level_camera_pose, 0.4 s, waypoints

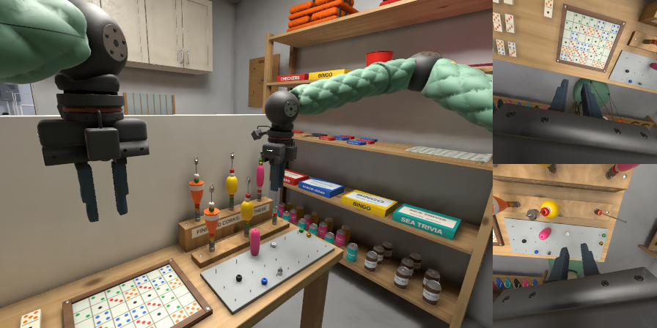R 92 214 616, 0 100 0, 54 0 84, 23. L -189 145 299, 0 100 0, 77 0 63, 24. Camera 401, 1 25 97, 100 -3 0
R523554404500600500554500584023 L453536325500600500577500563024

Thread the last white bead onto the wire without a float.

R522586396500600500519500598023
